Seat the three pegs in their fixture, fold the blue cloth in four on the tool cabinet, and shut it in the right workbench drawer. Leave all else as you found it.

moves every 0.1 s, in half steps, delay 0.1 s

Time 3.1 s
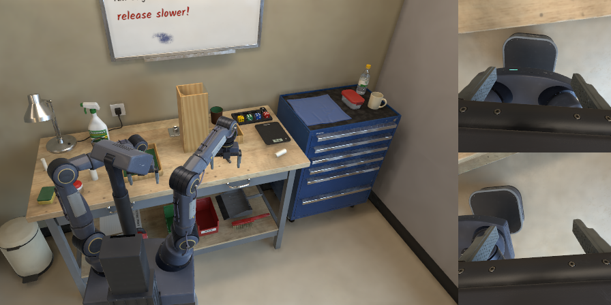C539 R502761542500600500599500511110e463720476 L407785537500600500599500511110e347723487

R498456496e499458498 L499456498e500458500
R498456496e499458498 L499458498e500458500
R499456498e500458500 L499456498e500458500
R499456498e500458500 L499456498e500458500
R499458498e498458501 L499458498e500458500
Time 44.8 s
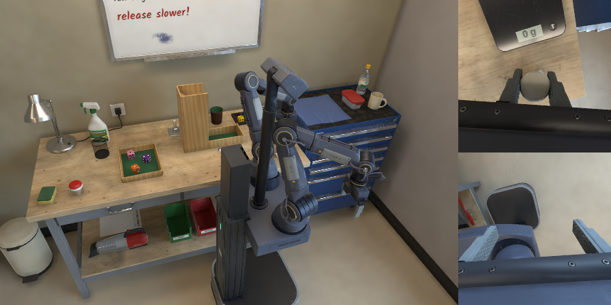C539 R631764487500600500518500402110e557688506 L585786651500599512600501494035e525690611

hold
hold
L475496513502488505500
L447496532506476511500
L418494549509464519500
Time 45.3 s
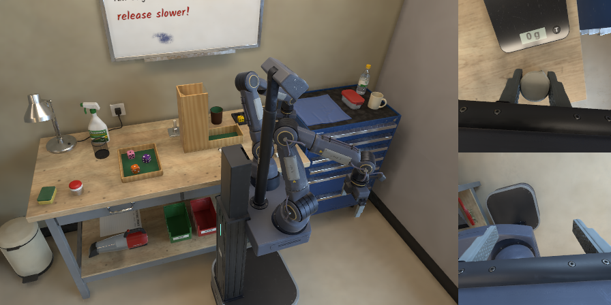C539 R631764487500600500518500402110e557688506 L580786655495599514600505502035e524690611

L400492559511456524500
L393492561513452525500
L388492563513450525500
L391490562513452525500
L391490562512450527500
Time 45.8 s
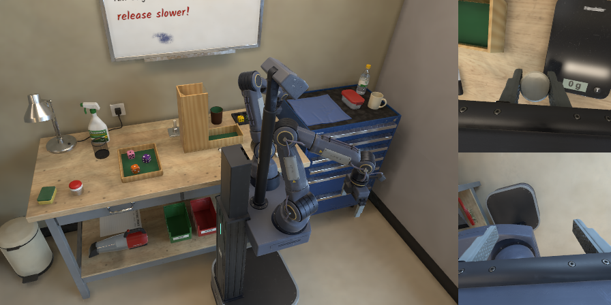C539 R631764487500600500518500402110e557688506 L552784671467593516587523544035e531688609

L390490559512450527500
L389492555512450523500
L387494549514448519500
L387496545514448517500
L389498539513448514500
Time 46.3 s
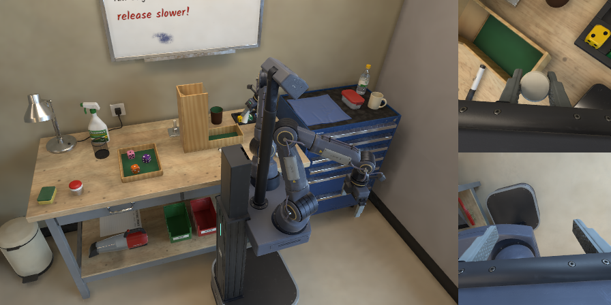C539 R631764487500600500518500402110e557688506 L523783685445583503550530581035e555690619

L390500533513448510500
L386504527517446507500
L389506520517446505500
L393508515517448501500
L392510512519448497500
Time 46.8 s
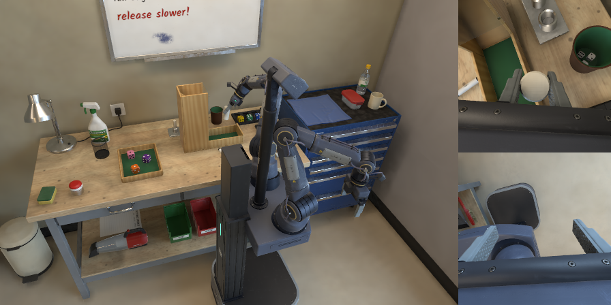C539 R631764487500600500518500402110e557687506 L494785693443581486504520598035e561704639

L389512509519446497500
L394512509519448497500
L394512509519448497500
L397516508519448497500
L410526507517456496500
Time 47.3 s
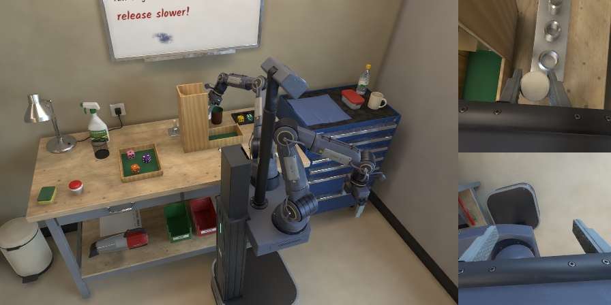C539 R631764487500600500518500402110e557687506 L463790696457586473453504588035e544722655

L426534505514464497500
L457536503509480500500
L485534500
L503518499
L503506497500500500500
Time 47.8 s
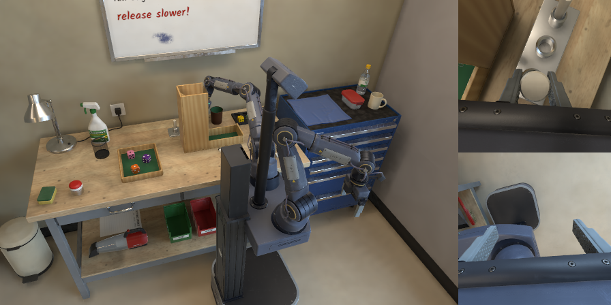C539 R631764487500600500518500402110e557687506 L455798697461588472442500582035e534732659

L501498498
hold
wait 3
L502496496
hold
hold
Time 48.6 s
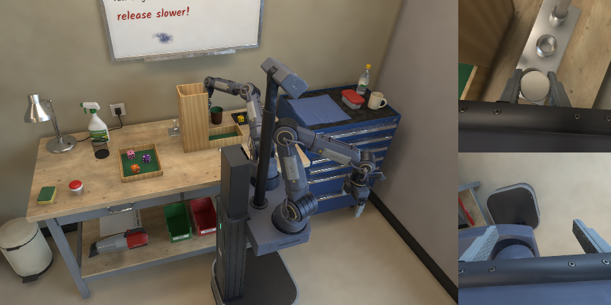C539 R631764487500600500518500402110e557687506 L455798697461588472442500581035e534732659

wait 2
L500504496
L498508495
L498510495501500503500
L498508495
L500508496
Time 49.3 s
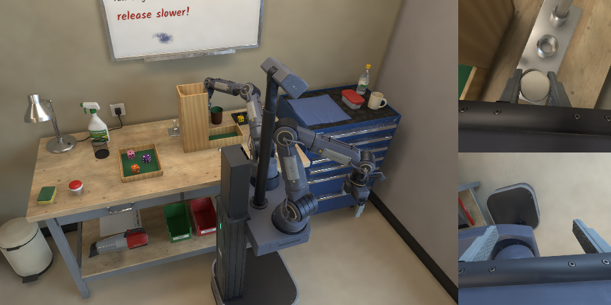C539 R631764487500600500518500402110e557687506 L455800696460588472442499581035e534732660

L500510496
L501510498
L501510498
L501508498
L501510498
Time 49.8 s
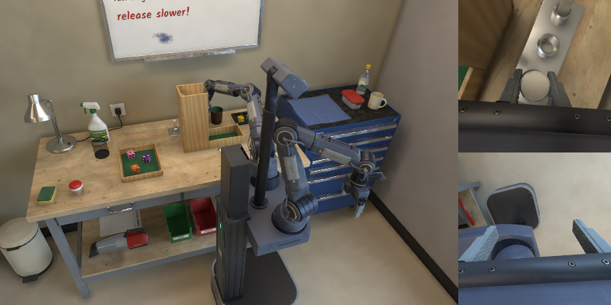C539 R631764487500600500518500402110e557687506 L455803696460587473442499581035e534733660

L501508498
L501510498
L501508498
L501510498
L501508498
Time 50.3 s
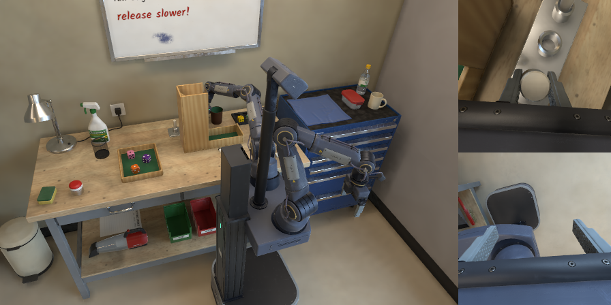C539 R631764487500600500518500402110e557687506 L455806696460587472442499581035e534735661

L502510496
L502508496
L501510498
hold
L501498498
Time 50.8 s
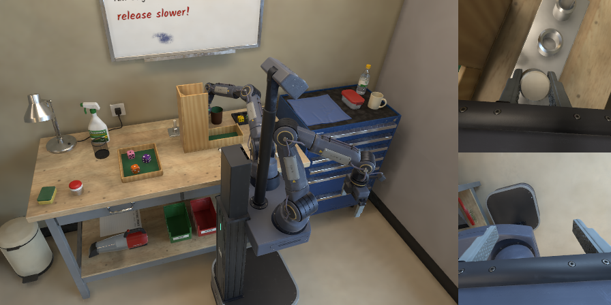C539 R631764487500600500518500402110e557687506 L455807696460587473442499581035e534736661

hold
hold
hold
hold
hold
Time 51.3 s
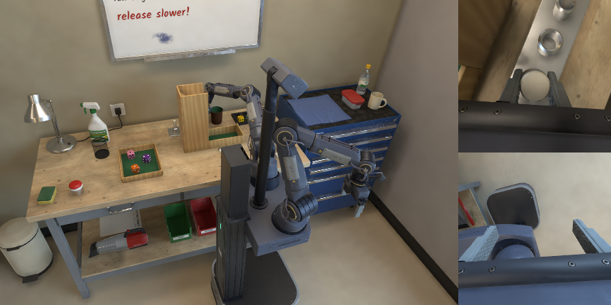C539 R631764487500600500518500402110e557687506 L455807696460587472442499581035e534735661

L501498498500500500525
hold
hold
hold
hold
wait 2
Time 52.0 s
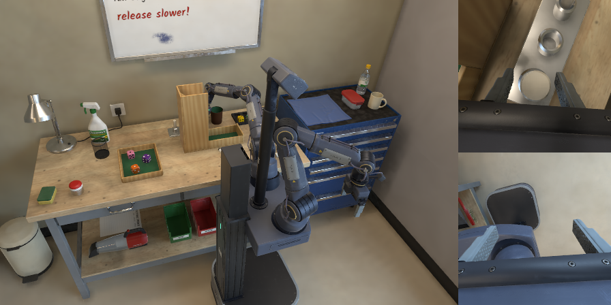C539 R631764487500600500518500402110e557687506 L455807696460587472442499581060e534736661

hold
L504478500
L510456502
L517432505498502499500
L527424503495506496500
L549436493486520487500
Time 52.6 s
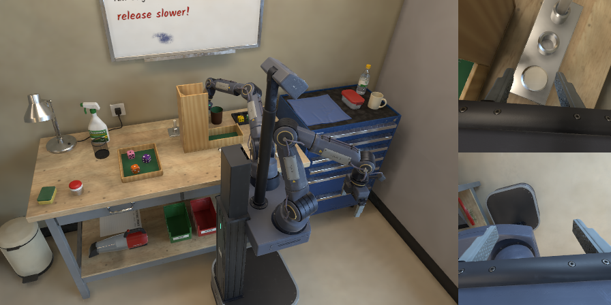C539 R631764487500600500518500402110e557687506 L458795697461588472444501583060e536730659

L567466481476534481500
L577488474470542478500
L575500472468542478500
L574504471469542476500
L572504470469542476500
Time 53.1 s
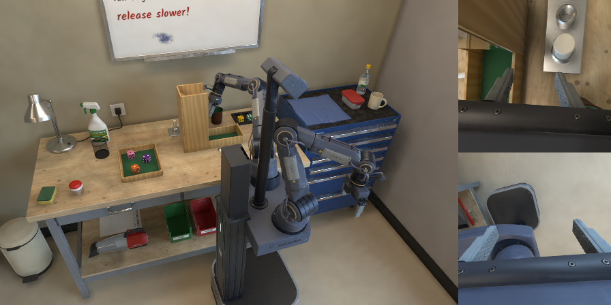C539 R631764487500600500518500402110e557687506 L477791691466586463479531593060e545720654

L574504469469542476500
L574504469469542476500
L574504471471542477500
L574504469469544476500
L574504469468542478500
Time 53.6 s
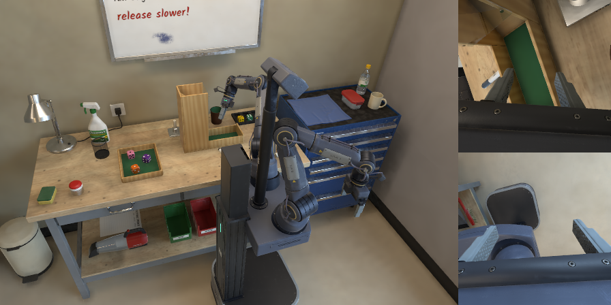C539 R631764487500600500518500402110e557687506 L497793684467582453524556579060e552713649

L577504468468542478500
L578504466471542477500
L580506465469542476500
L580506465468542478500
L582506466470542478500
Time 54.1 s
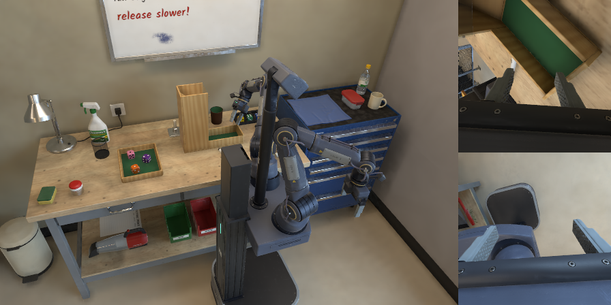C539 R631764487500600500518500402110e557688506 L518795675463574444562565544060e558709645

L586508463468542478500
L587508461468540478500
L592510459469542476500
L595510456469544476497
L595510456470542478500
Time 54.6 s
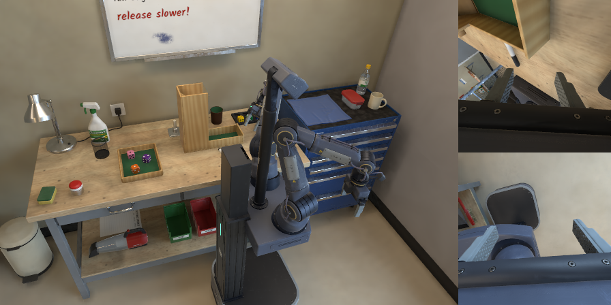C539 R631764487500600500518500402110e557688506 L545798664453565440584553491060e565707641

L600512456470542478500
L599512458470540478500
L600514456468542478500
L598514455468542478500
L600514456470542478500
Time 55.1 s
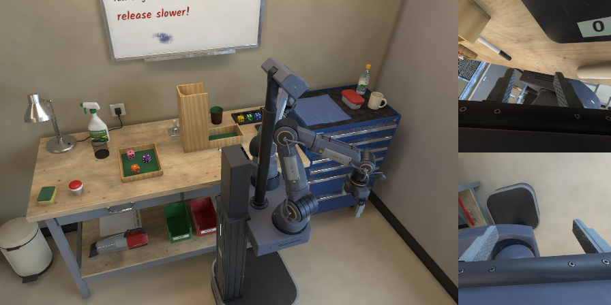C539 R631764487500600500518500402110e557688506 L569801654443559443581530450057e575710640

L602514457470542478500
L597512457470542478500
L579510464475534483500
L560508472480524485500
L532504486489512491500
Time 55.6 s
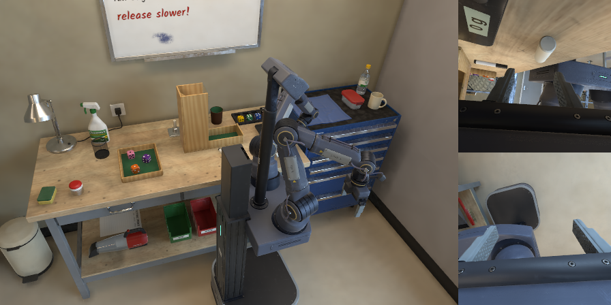C539 R631764487500600500518500402110e557688506 L592805645435557449562502422057e586716639

L509500493
hold
hold
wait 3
L496500498
hold
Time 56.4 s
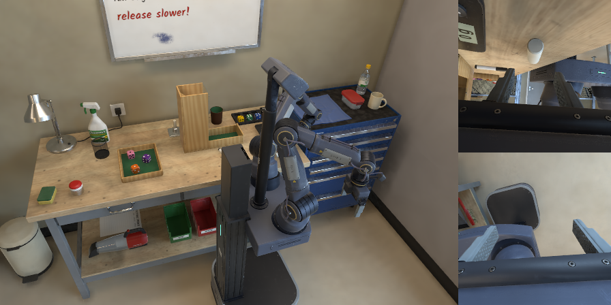C539 R631764487500600500518500402110e557688507 L593805644435557449561499421057e587717640

hold
L498498499
hold
L491510492
L477530482502502501500
L469542476
L470544478
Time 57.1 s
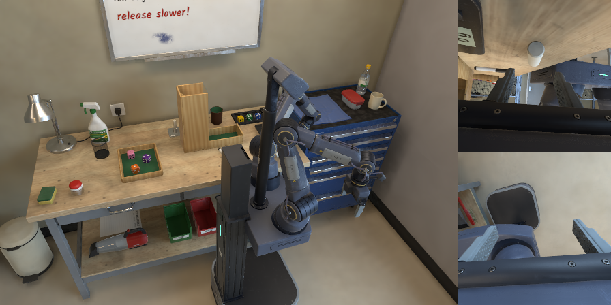C539 R631764487500600500518500402110e557688507 L590809642434557450560500420057e587717640

L475540483
L480534485
L489522491
hold
L497500497
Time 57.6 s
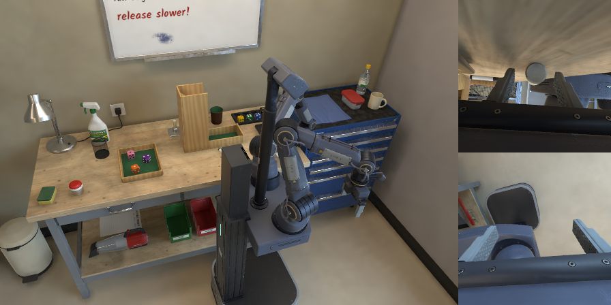C539 R631764487500600500518500402110e557688507 L585818639434556450560500420057e588720642

L499498497500500500460
L499498497500500500460
L499498497500500500460
L499498497500500500460
L498498499500500500464
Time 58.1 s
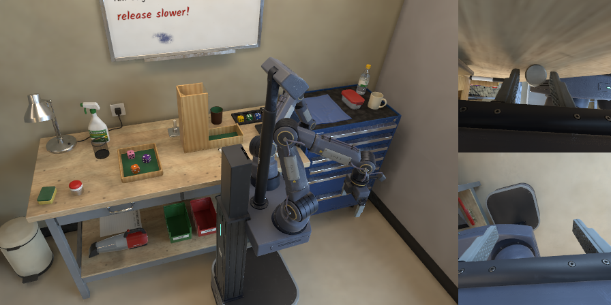C539 R631764487500600500518500402110e557688507 L585818638434556450560500420029e588720642

hold
hold
hold
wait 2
L509482504
L516462513502498501500
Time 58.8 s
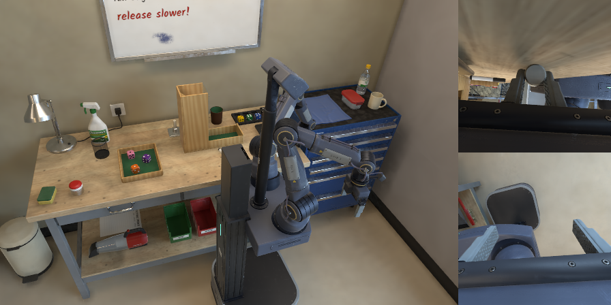C539 R631764487500600500518500402110e557688507 L586817639434556450561500420027e588720641

L515442526507494503500
L503432534513486506500
L473442538521474511500
L439460539530464517500
L422474538535460520500
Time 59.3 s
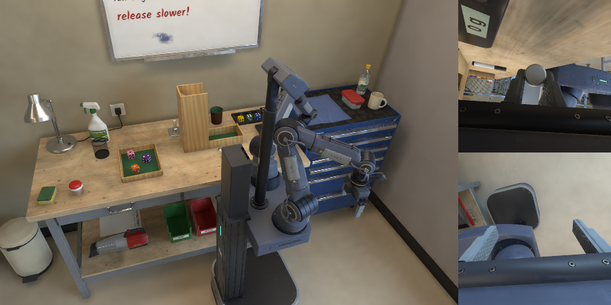C539 R631764487500600500518500402110e557688506 L584804647438559448571514431027e581712639

L421478538535462520500
L421480538535460520500
L421480538535460520500
L422480538535462520500
L420478539537460520500
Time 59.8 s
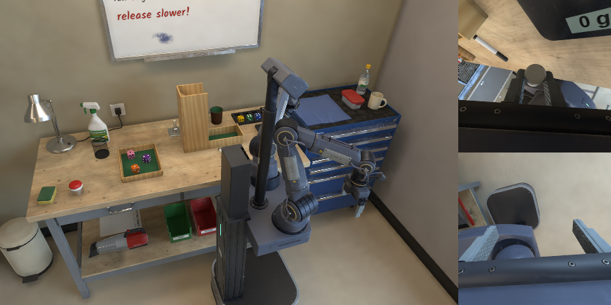C539 R631764487500600500518500402110e557688506 L563799658446566447584544469027e571705637

L421480538537460520500
L421478538535462520500
L420478539535462520500
L420478539535460520500
L421480538535462520500
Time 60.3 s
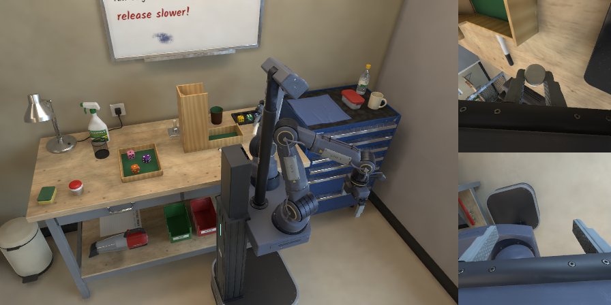C539 R631764487500600500518500402110e557688506 L542793669453573451577561518027e564702636

L422480538535462520500
L420478539538460519500
L420478539536462518500
L420478539535462520500
L422480540535462520500
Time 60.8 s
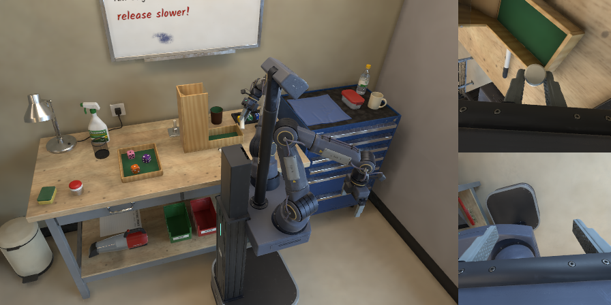C539 R631764487500600500518500402110e557688506 L521788680456580460552559562027e559702637

L419478541537460520500
L418478539535460520500
L418478539535460520500
L420478539535462520500
L418476539537462520500
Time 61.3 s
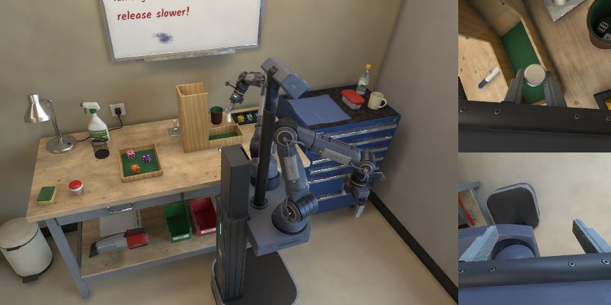C539 R631764487500600500518500402110e557687506 L500783691454584469513540591027e556707643

L414478537535460520500
L406480531533460519500
L402484525531460518500
L396486514528460516500
L394490502520462513500
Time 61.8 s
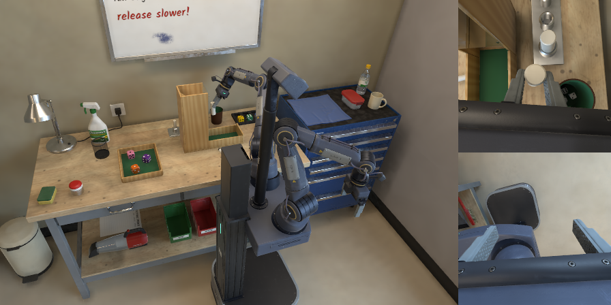C539 R631764487500600500518500402110e557687506 L475778700450583477473510596027e548716651

L397496486514468508500
L404502476508474506500
L407506468504476502500
L416512468500478500500
L428526471500482500500
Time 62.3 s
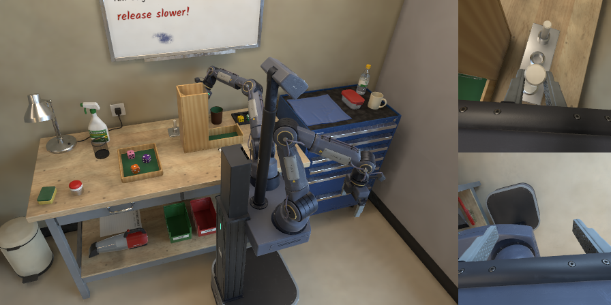C539 R631764487500600500518500402110e557687506 L449779696452583470447500585027e529729657

L447542477500486500500
L470554485
L490556493
L501550498
L503536499
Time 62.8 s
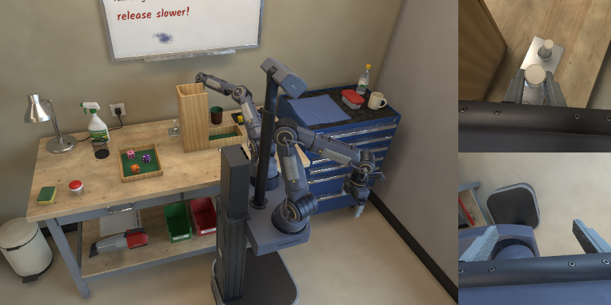C539 R631764487500600500518500402110e557687506 L439792692455583466440501580027e523737659

L501518498
hold
hold
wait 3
L503496497
hold
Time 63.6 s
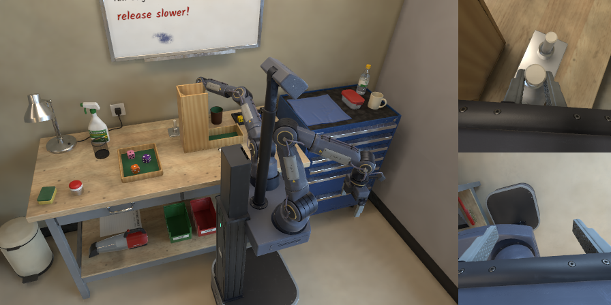C539 R631764487500600500518500402110e557687506 L439795692455583466441500580027e523737659

hold
L501498498
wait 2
L499502497
L496506498
L496510498499500502500
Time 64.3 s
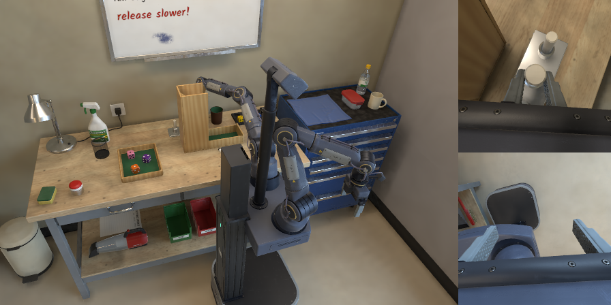C539 R631764487500600500518500402110e557687506 L439796692455583466441500580027e523738659

L497508497
L499508497
L501508498
L501510498
L501510498
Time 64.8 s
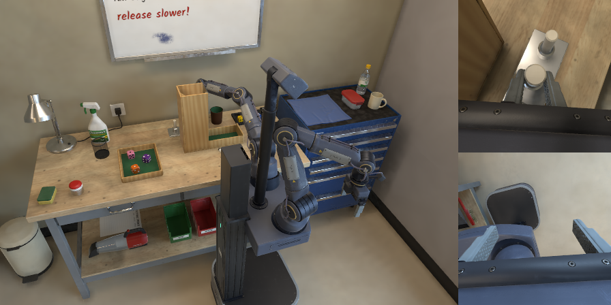C539 R631764487500600500518500402110e557687506 L439799692455582466441500580027e523740660

L501510498
L501512498
L501510498
L501508498
L501508498
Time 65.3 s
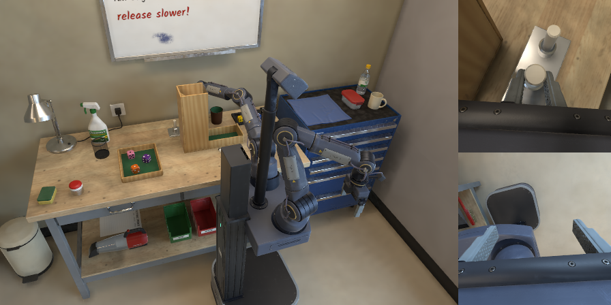C539 R631764487500600500518500402110e557687506 L439802692455582466441500580027e523741660

L501510498
L501510498
L501508498
L501508498
L501510498
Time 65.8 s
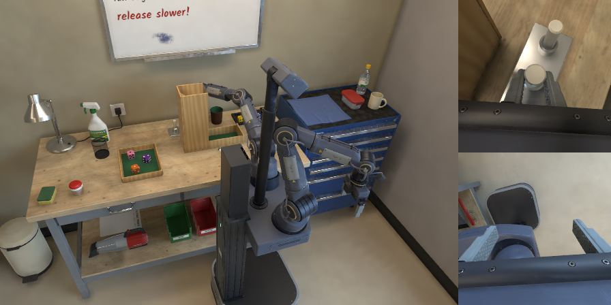C539 R631764487500600500518500402110e557687506 L439804692454582466441500580027e523742661

L501512498
L501498498
hold
hold
hold
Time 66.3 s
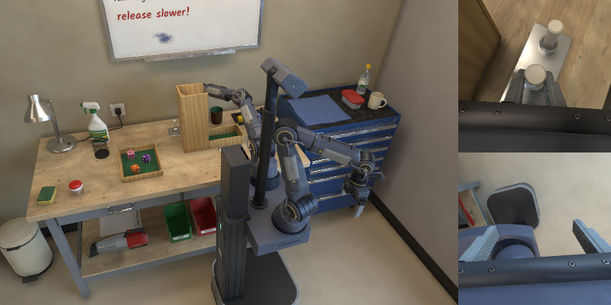C539 R631764488500600500518500402110e557688506 L439804692455582466441501580027e523742660

hold
hold
L501500498500500500525
hold
hold
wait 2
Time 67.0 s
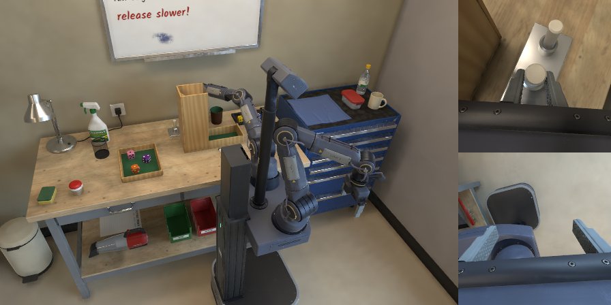C539 R631764487500600500518500402110e557687506 L439805692455582466441500580051e523742661

hold
hold
hold
R501500498500494500500 L501476498
R501500498500488500493 L504454500
R502500496500482500500 L506430501
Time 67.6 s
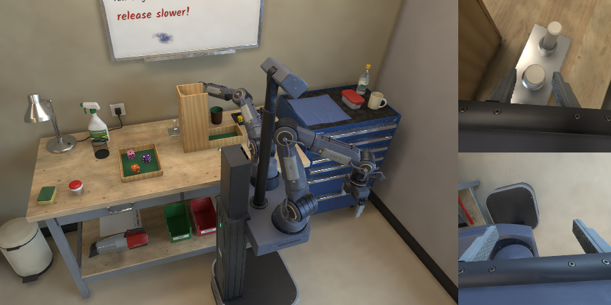C539 R631764487500600500522500402110e557687505 L439800692454582466441500580052e524740660

R502500496500478500489 L515418505501502498500
R501500498500478500500 L539422515503508497500
R503502499500478500486 L568436525504516495500
R503502499500476500500 L593458532502522494500
R503500499500476500495 L609472534503528493500
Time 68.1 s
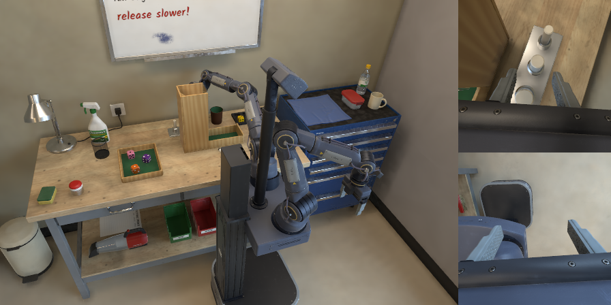C539 R631764487500600500542500409095e556687500 L452783697454584473449500586052e533726656

R501500498500476500500e499498487 L618482529502536490500
R501500498500476500496 L617482518500544489500
R501500498500476500500 L616482504498552488500
R501500498502476501496 L607484490497558488500
R499500497502476501500 L600484480497562488500
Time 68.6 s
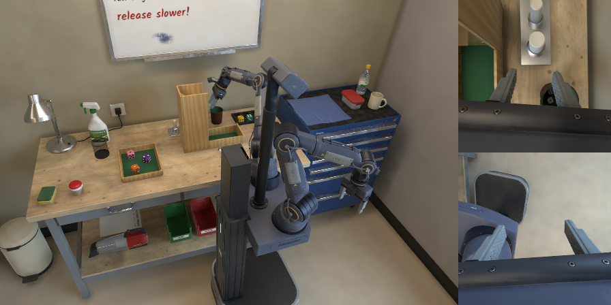C539 R631764488500600500561500421082e556686495 L482779701455589493490503599052e550705642

R499500497500476500495 L593484472495562487500
R499500497500476500500 L587486470494560489500
R501500498500476500496e500500489 L588486468493562491500
R501500498500476500500 L589486466493562491500
R501500498500476500496 L588486464492562488500
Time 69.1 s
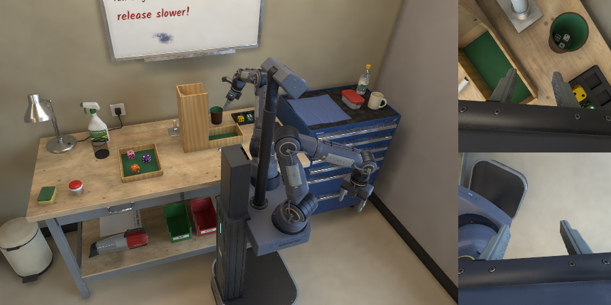C539 R631764488500600500577500436073e556686491 L507775694465593512547507588052e543689617

R499500497500476500500 L588486464492562488500
R501500498500478500495 L588486462493562491500
R500500500500478500500 L587486461493562491500
R501500498500476500496 L588486457491564490500
R501500498500476500500 L584488451491562492500
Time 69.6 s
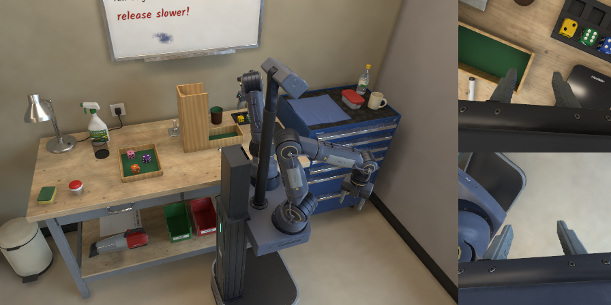C539 R631764488500600500589500454060e556686486 L530772684483596521588505548052e528686600

R500500500502476501496 L585488445492564494497
R500500500500476500500 L581488439491562496500
R501500498500476500495 L580488432491564496500
R501500498500476500500e501500492 L577490427490564498495
R501500498500476500496 L574490421491562500500
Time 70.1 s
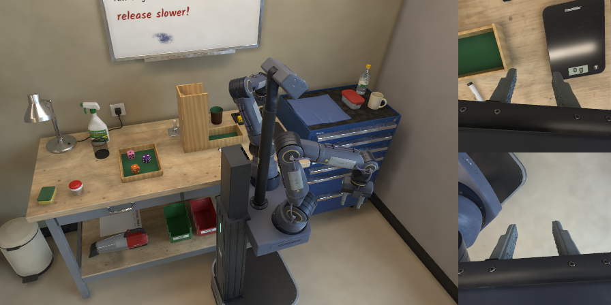C539 R632764488500600500597500475051e556686482 L551769667498598518599504490047e514690592

R500500500500476500500 L570490415490562502497
R500500500500476500496 L570492408489564504493
R500500500500476500500 L566492407489562504500
R503500499500476500496 L566492407491562505497
R503500499500476500500 L567492405491562507500
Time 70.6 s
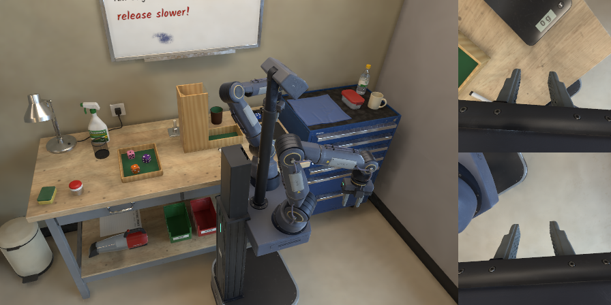C539 R632764488500600500600500499039e557686479 L571766641503599510573505432037e506694592

R500500500500478500495 L567492405491564507497
R500500500500478500500 L566492407489562504500
R500500500500476500500 L565492406489562504500
R500500500500480500500 L554494421491552505500
R500500500500486500500e500500500 L541496441494538504500
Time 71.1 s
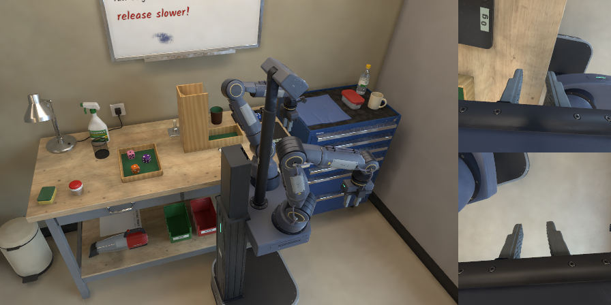C539 R632764488500600500598500517034e557686476 L585765620501600503532502405034e510693601

R500500500 L523496466495520502500
R500500500500498500497
L501500498498500499500
L500500500
hold
